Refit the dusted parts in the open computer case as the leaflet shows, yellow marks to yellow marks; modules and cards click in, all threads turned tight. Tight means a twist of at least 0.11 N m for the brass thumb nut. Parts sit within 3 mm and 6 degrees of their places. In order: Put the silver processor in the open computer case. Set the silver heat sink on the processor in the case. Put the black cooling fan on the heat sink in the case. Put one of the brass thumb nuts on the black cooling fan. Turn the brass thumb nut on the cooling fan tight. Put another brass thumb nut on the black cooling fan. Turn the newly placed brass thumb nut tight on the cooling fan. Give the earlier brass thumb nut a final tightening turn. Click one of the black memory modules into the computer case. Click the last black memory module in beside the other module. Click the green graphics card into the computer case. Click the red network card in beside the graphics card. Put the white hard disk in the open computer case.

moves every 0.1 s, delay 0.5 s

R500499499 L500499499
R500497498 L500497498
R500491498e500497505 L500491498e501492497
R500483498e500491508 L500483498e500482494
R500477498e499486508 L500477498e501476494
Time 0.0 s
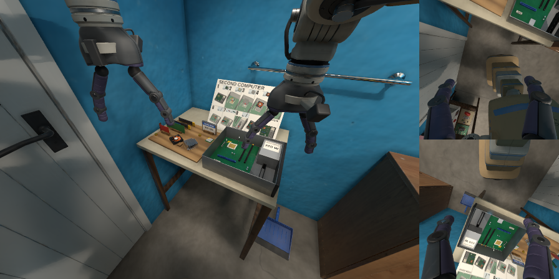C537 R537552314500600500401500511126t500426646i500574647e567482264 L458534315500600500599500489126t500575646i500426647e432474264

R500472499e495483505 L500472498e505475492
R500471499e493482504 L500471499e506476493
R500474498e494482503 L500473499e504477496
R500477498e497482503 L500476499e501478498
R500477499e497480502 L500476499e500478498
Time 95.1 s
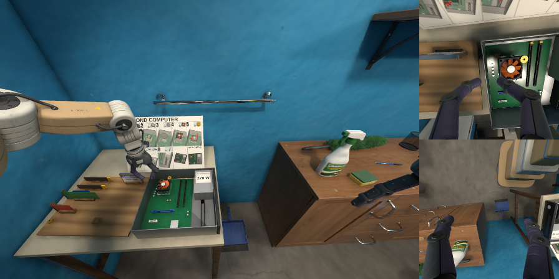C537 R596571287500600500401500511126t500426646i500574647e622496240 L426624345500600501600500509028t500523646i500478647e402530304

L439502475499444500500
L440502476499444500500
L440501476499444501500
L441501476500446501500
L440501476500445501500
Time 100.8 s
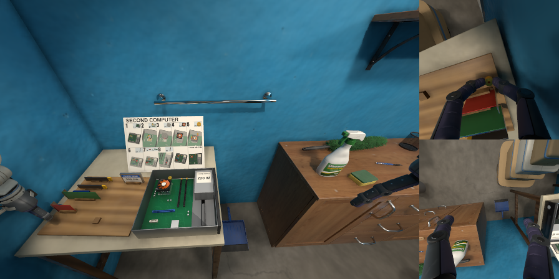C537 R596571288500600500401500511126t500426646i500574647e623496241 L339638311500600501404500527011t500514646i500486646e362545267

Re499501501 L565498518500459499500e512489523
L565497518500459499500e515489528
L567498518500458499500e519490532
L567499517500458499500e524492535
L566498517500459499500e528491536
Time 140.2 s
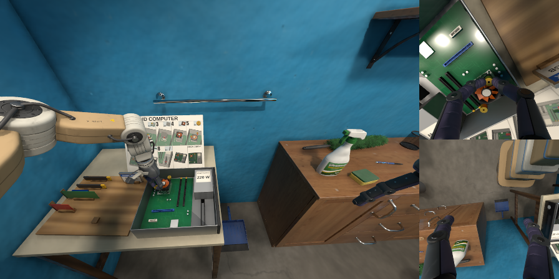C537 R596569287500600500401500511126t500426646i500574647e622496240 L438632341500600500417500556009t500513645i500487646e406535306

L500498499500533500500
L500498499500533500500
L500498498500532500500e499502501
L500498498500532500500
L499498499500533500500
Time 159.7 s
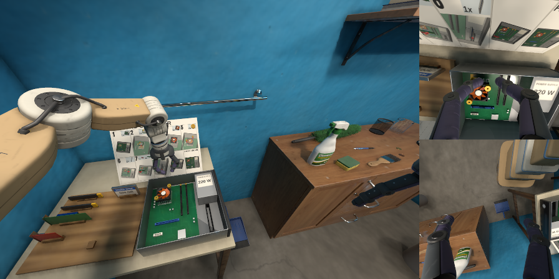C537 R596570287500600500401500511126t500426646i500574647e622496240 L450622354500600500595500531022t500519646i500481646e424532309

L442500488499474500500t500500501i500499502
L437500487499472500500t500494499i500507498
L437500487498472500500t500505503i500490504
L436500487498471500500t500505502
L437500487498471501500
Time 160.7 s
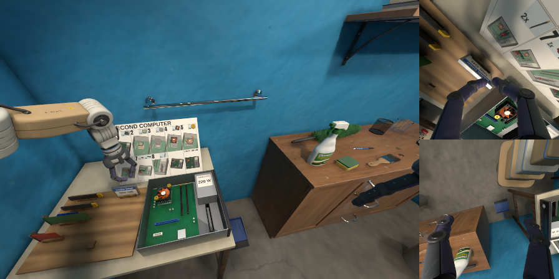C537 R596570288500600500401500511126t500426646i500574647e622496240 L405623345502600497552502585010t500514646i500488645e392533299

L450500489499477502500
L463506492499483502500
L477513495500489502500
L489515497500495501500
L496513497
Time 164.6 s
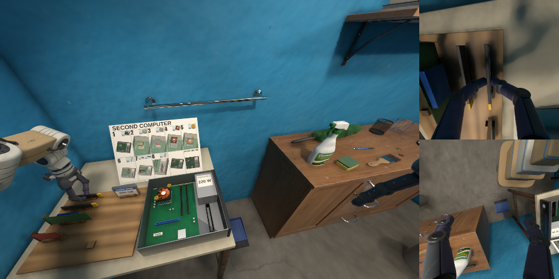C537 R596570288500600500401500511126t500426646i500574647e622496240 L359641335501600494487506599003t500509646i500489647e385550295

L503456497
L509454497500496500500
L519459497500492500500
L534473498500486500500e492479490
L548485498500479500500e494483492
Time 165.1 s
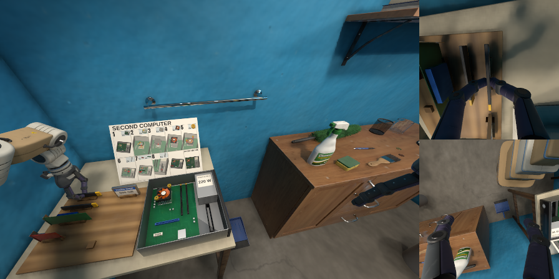C537 R596570288500600500401500511126t500426646i500574647e622496240 L359637335501600494487506599000t500507645i500491645e384548294

L559494497499474499500e499490498
L567497499500471499500e505492504
L570500498500469499500e510495509
L569499498500469498500e515495513
L569499498500469498500
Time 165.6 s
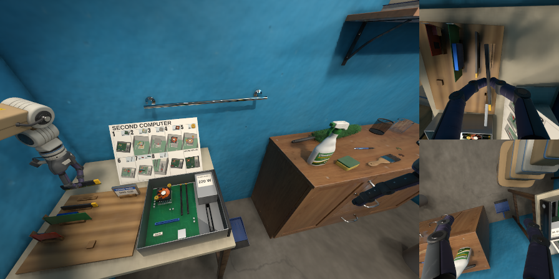C537 R596569288500600500401500511126t500426646i500574647e622495240 L369618335501600495473505596000t500507645i500491645e377534288

L570499498501469498500
L571499498501469498500e530498522
L570499498500470498500e534496523
L569499499500470498500e540500524
L568500498500470498500e541504522
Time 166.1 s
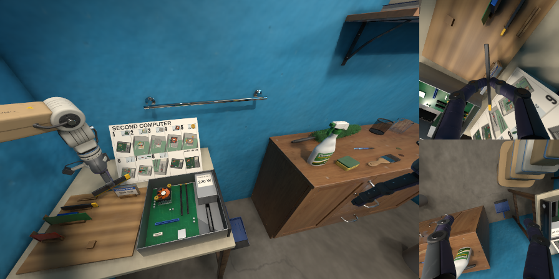C537 R596570288500600500401500511126t500426646i500574647e622496240 L402618335504600498429504570000t500507645i500491645e379530289

L566500498501470498500e547500520
L561501498501472498500e546500516
L549509499501477498500
L537520499500483498500
L520531499500490499500
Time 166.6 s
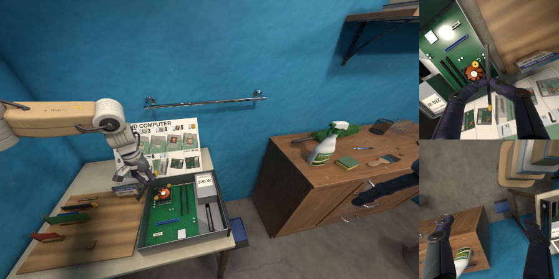C537 R596570288500600500401500511126t500426646i500574647e622496240 L438618335505600501403505523000t500507645i500491645e394530300

L507538499
L500533499501499499500
L498522499
L498510499
hold
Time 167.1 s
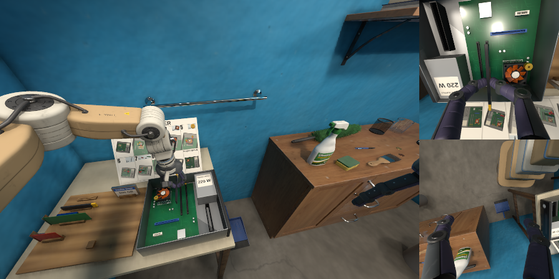C537 R596570288500600500401500511126t500426646i500574647e621496240 L464624335506600504402506483000t500507645i500491645e415533308

hold
hold
hold
hold
hold
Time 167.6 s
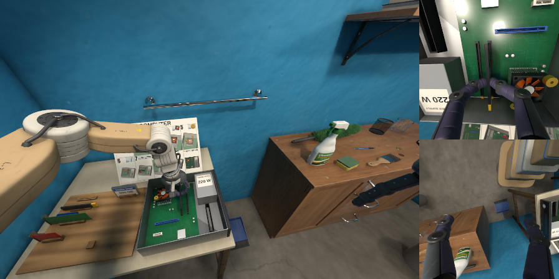C537 R596570287500600500401500511126t500426646i500574647e622496240 L465637335506600505402507481000t500507645i500491645e418542309

hold
hold
L497499500
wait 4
L499499499
hold
hold
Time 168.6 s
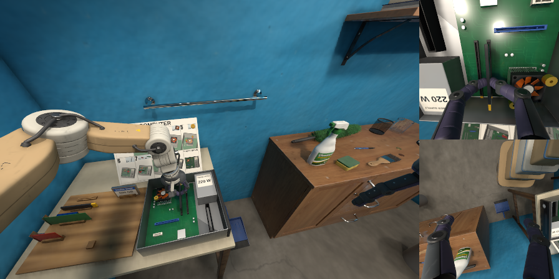C537 R596570288500600500401500511126t500426646i500574647e622496240 L464637335506600505402507481000t500507645i500491645e418542309

L499502498
L498504498499501500500
L498504499
L499503499
L499503499
L499502499
L500500497
L500499496
L499500497
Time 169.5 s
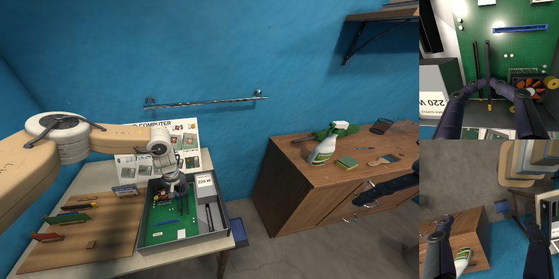C537 R596570288500600500401500511126t500426646i500574647e622496240 L464639335506600504402507482000t500507645i500491645e418544309

L499501499498500500500
L499501499
L499501499498500499500
L499501499
L499501500
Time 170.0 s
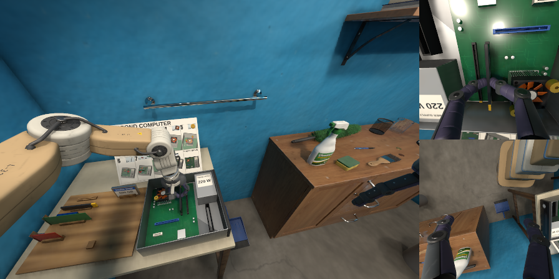C537 R596570288500600500401500511126t500426646i500574647e622496240 L464640334506600504402507481000t500507645i500491645e418544309

L499500500500500500500
hold
hold
L499501499
L499502499
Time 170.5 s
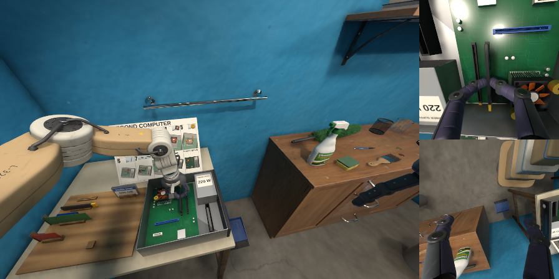C537 R596570287500600500401500511126t500426646i500574647e622496240 L464641334507600501402507481000t500507645i500491645e419545309

L499503499
L499505499
L499506499
L498506499
hold
hold
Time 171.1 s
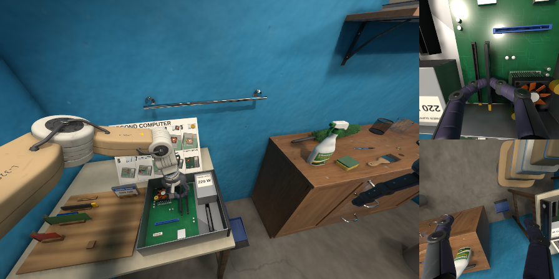C537 R596570288500600500401500511126t500426646i500574647e622496240 L464642335507600501402507481000t500507645i500491645e419546309

L498504499
L498502499
L498500499
L499498499
L499498499
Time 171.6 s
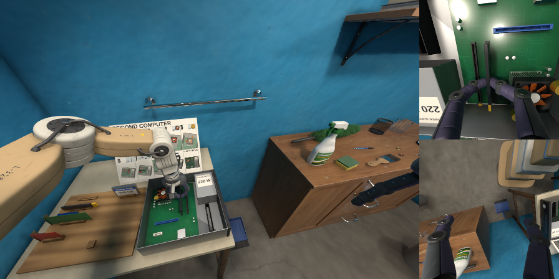C537 R596570288500600500401500511126t500426646i500574647e621496241 L464642335507600501402507481000t500507644i500491645e419546310

L499497499
hold
hold
hold
hold
hold
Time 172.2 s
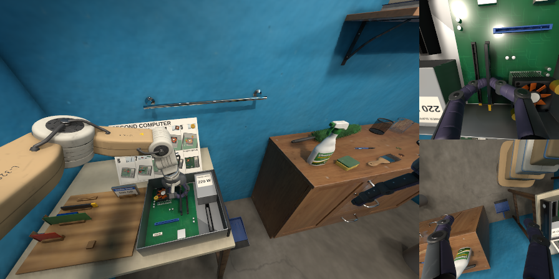C537 R596570288500600500401500511126t500426646i500574647e621496240 L464642335507600501402507481000t500507645i500491645e419546309

L498498499t500489495i500517492
L498499499t500499500i500501500
Lt500502500i500498500
Lt500503500i500498500
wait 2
L498493499t500503500i500499500e502493501
L498485499
L498472498
L494463498500502500500t500501500
L483465497500507500500t500502500i500499500
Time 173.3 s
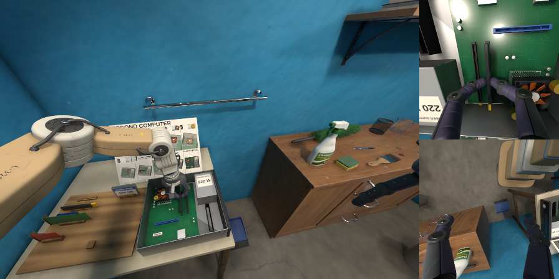C537 R596570288500600500401500511126t500426646i500574647e621496240 L464642335507600501402507481005t500510645i500488646e419546309

L471474496499513500500t500502501i500498501
L456485495499520500500t500502501
L444494493499525500500
L438498492500527500500t500501500i500499500
L434499492500529500500e458491479
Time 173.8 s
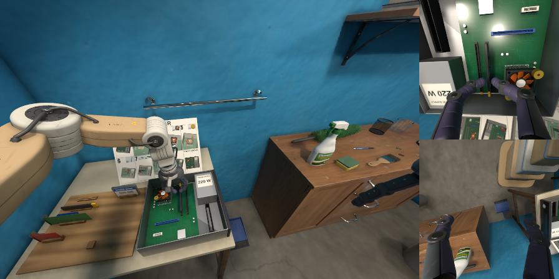C537 R596570288500600500401500511126t500426646i500574647e622496240 L463630335507600501402507483009t500513645i500487646e416539309

L434499492500530500500
L436499492500530501500
L435499492500530501500
L434499492500530501500e473503478
L434499492500529501500
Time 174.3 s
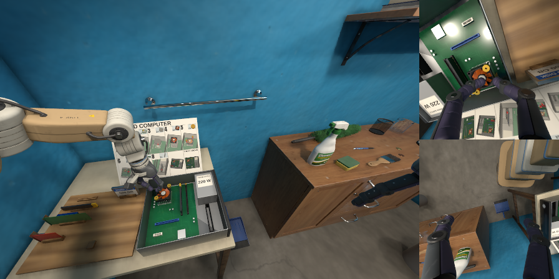C537 R596570288500600500401500511126t500426646i500574647e622496240 L437625332507600498403507523013t500515646i500485647e397532302

L434499492501530501500
L435498493501530501500e483505482
L437498493501530501500
L441498493500528501500
L446499494500525501500e495505495
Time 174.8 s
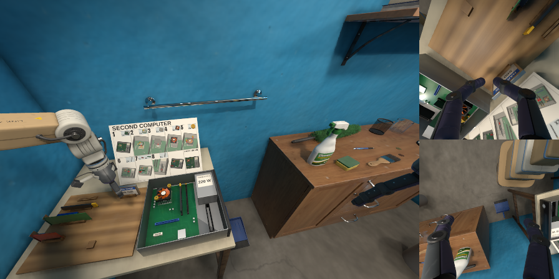C537 R596570288500600500401500511126t500426646i500574647e622496240 L403625328506600495428507569014t500515646i500485647e379530289

L459505495501519502500
L473512496501513502500
L487514498500507501500e501512505
L496513499500503501500
L500508499
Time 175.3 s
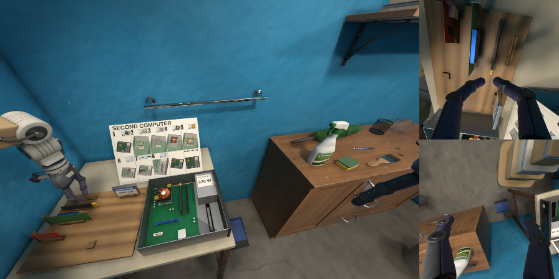C537 R596570288500600500401500511126t500426646i500574647e622496240 L371625325503600494471507595014t500515646i500485647e370532280

hold
hold
hold
hold
hold
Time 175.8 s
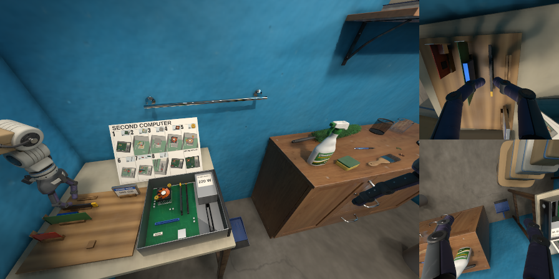C537 R596570288500600500401500511126t500426646i500574647e622496240 L361631323501600493487507599014t500515646i500485647e370537280

hold
L503498499
hold
hold
L501498499
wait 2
L500503499
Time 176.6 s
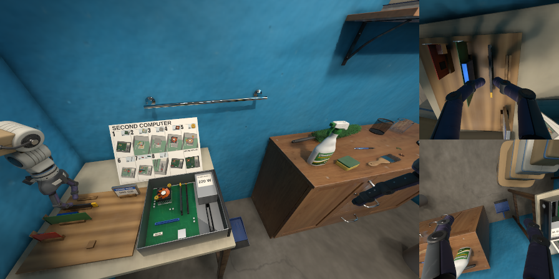C537 R596570288500600500401500511126t500426646i500574647e622496240 L361631323501600494487506599014t500515646i500485647e370537280

L500508499
L500514499
L500518499
L500517499
L501512499
hold
L501500499
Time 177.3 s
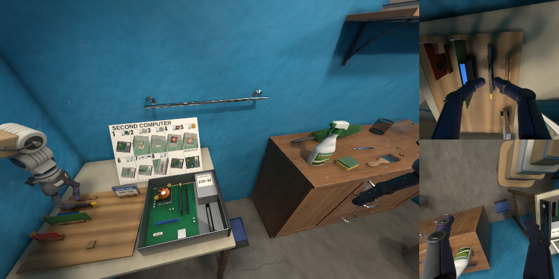C537 R596570288500600500401500511126t500426646i500574647e622496240 L361634324501600494487506599014t500515646i500485647e370538280

hold
hold
hold
Lt500495500i500505500
L500499498
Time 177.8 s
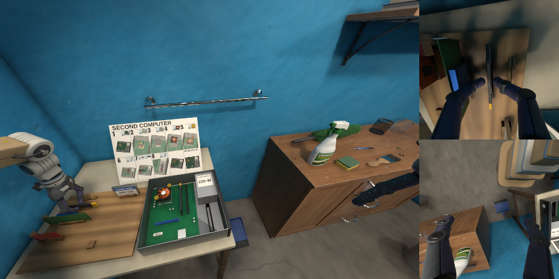C537 R596570288500600500401500511126t500426646i500574647e622496240 L361641324501600494487506599014t500515646i500485647e371542282

Lt500495500i500506500
Lt500495500i500506500
Lt500498500i500506500
Lt500492496i500513494
L501499499t500484491i500525485
Lt500476486i500534477
L501497499t500477487i500532478
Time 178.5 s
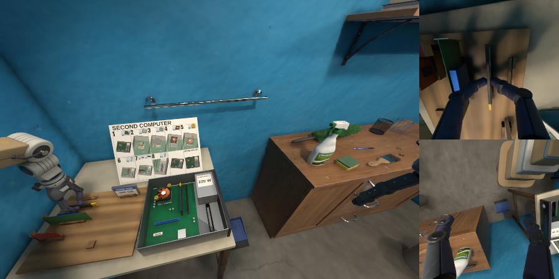C537 R596570288500600500401500511126t500426646i500574647e622496240 L361641323501600494487506599004t500510646i500490647e371542282

L501492499t500477487i500533478
L501484499
L501470499
L502459499
L507456499500498500500
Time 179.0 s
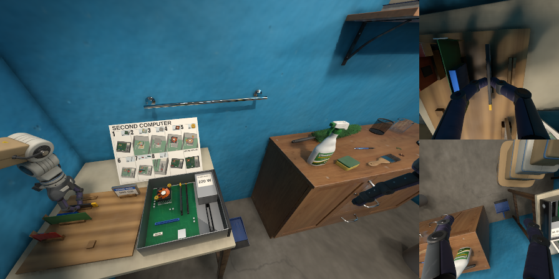C537 R596570288500600500401500511126t500426646i500574647e622496240 L361641323501600494487506599000t500508645i500492646e371542282

L515459500500494500500
L528470501500488500500
L541483503499483500500
L553493505499478499500
L560497506500475499500e512493515
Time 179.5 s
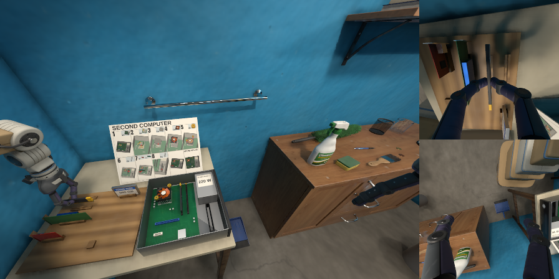C537 R596570288500600500401500511126t500426646i500574647e622496240 L361628324501600495486505599000t500508645i500493646e369537279

L564498506501473499500e516490518
L566498505501472499500
L566499505500472499500
L566499506500472498500e527494526
L566499506501472498500e532493527
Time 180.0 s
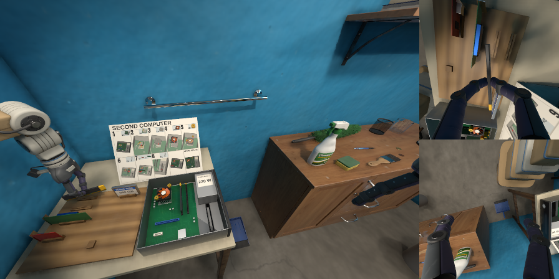C537 R596570288500600500401500511126t500426646i500574647e622496240 L380618326502600495459505591000t500508645i500493646e369533279

L566498505501472498500
L566499505501472498500
L565499506500472498500
L563499506500473498500
L565499505501473498500e552499521
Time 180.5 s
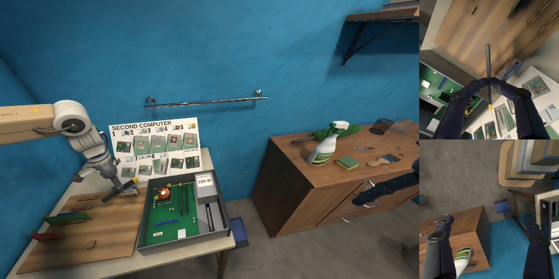C537 R596570288500600500401500511126t500426646i500574647e622496240 L414618330504600498421504561000t500508645i500493646e379530289

L562500505501473499500e554497517
L556502505501475499500e550503513
L543511503501481498500e540511508
L531521502501486498500e529519506
L516533501501492499500e520525504
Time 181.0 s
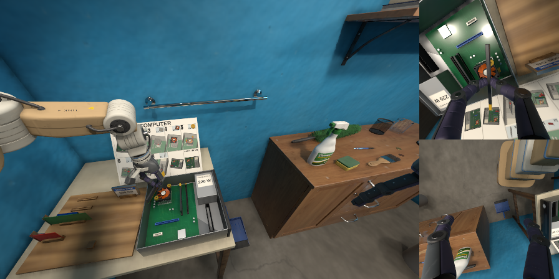C537 R596570288500600500401500511126t500426646i500574647e622496240 L447618333506600501402506517000t500508645i500493646e399530303

L506537501
L499531499
L498520499
L498509499
hold
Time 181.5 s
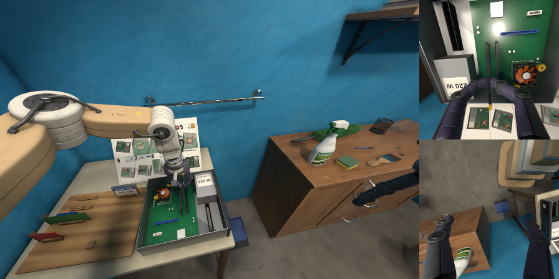C537 R596570288500600500401500511126t500426646i500574647e621496240 L471625336506600504402507482000t500508645i500493646e421533309

hold
hold
hold
hold
hold
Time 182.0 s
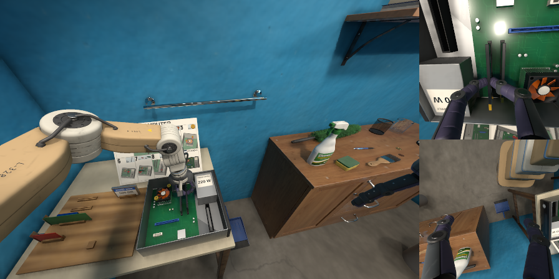C537 R596570288500600500401500511126t500426646i500574647e622496240 L471637336506600505402507481000t500508645i500493646e425543310

hold
hold
L497499498
hold
hold
L499499499
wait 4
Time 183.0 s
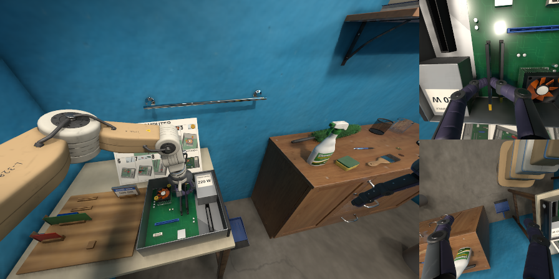C537 R596570288500600500401500511126t500426646i500574647e622496240 L471637336506600505402507481000t500508645i500493646e424543310

hold
L499501499
L500504499
L500505499
L499503499
L498502499
L499502499
L499501498
L500500496
L499500497499500500500
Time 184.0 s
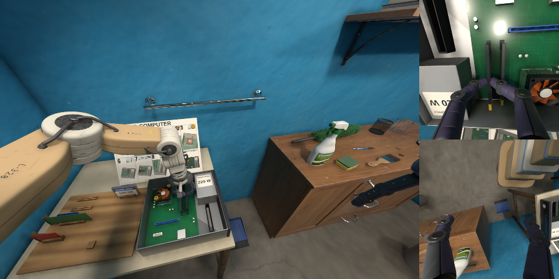C537 R596570288500600500401500511126t500426646i500574647e622496240 L471639336506600505402507481000t500508645i500493646e425544310

L499500499498500500500
L499501499497500500500
L499501500
L498501499499500499500
L498501500
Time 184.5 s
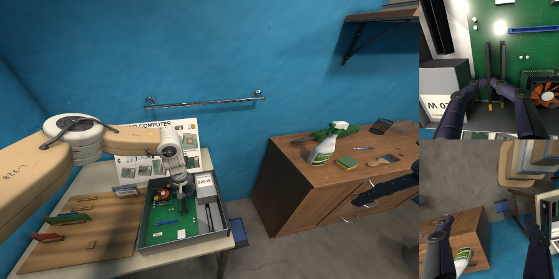C537 R596570288500600500401500511126t500426646i500574647e622496240 L471640335506600505402507481000t500508645i500493646e425545309

hold
hold
hold
L499501499
L499502499
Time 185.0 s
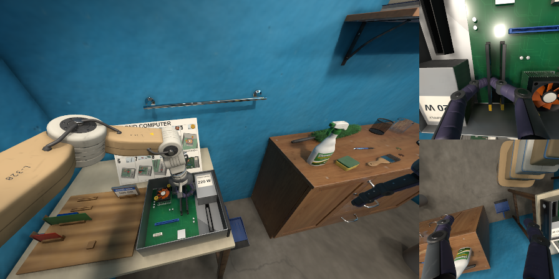C537 R596570287500600500401500511126t500426646i500574647e622496240 L471642336507600502402507481000t500508645i500492646e426546309

L499504499
L499505499
L498505499
L498506498
hold
hold
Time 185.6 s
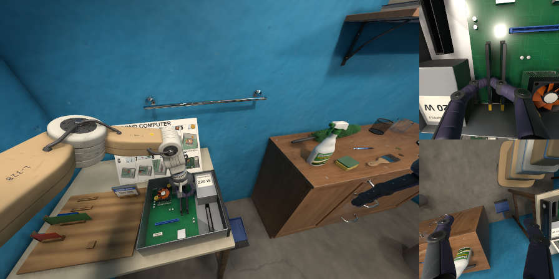C537 R596570288500600500401500511126t500426646i500574647e622496240 L471642336507600502402507480000t500508645i500492646e426546310

L499504499
L499502499
L499500498
L499498498
L499498499
L499497499
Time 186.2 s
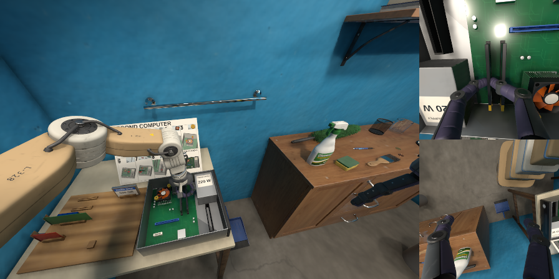C537 R596571288500600500401500511126t500426646i500574647e622496241 L471642336507600502402507480000t500508645i500492646e426547310

hold
hold
hold
hold
hold
L499498499t500488494i500518491
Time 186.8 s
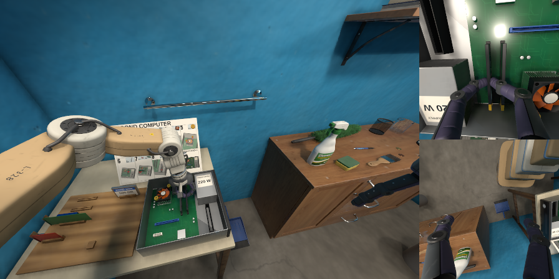C537 R596570288500600500401500511126t500426646i500574647e622496240 L471642336507600501402507480000t500508645i500492646e426546309

L499499499t500499500i500501500
Lt500502500i500498500
Lt500504500i500496500
hold
L498499498
L497495498t500503500
L497489498
L498478499t500504501
L499470499t500501501i500499500
L500467499e499477500
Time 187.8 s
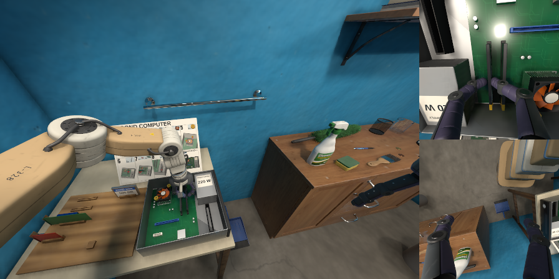C537 R596570288500600500401500511126t500426646i500574647e622496240 L471642336507600502402507481006t500511645i500488647e426546309

L500467498i500499500
L499474499t500501500i500499500
L498482499t500501500
hold
L499497499
